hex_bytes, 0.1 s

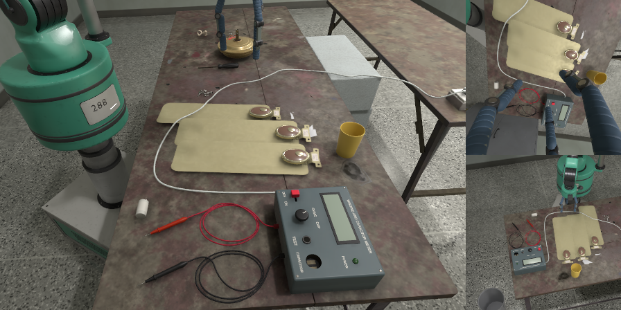R 22 289 693, 0 100 0, 56 0 83, 93. Camera 663, -2 69 73, 100 3 0

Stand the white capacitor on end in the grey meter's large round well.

81B6FF8C67FE7FF9B78BE
